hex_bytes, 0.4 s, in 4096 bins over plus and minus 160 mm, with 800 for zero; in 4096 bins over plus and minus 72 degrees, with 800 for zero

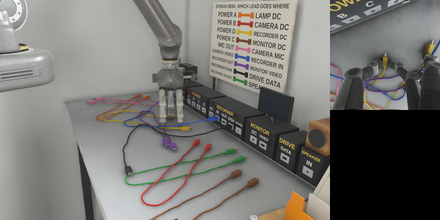R 20 383 1040, 1 100 -2, 4 -2 -100, 9, tips 0 -18 175, 30 104 172, 0 14 177, -30 108 169. Base. Camera 1267, 0 34 94, 100 0 0

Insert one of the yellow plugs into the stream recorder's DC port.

800800800800800800D6D8007AC80B80089878080084281280085D7B6800800800
